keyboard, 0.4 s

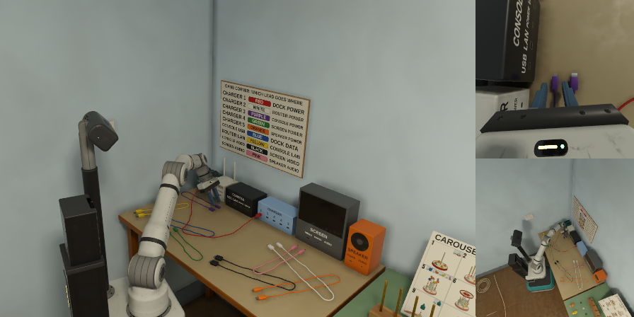R -80 937 1831, 40 90 -18, -60 11 -80, 29. Base. Camera 970, 1 36 93, 100 -3 0

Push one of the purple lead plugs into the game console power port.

> d3 f14 s1
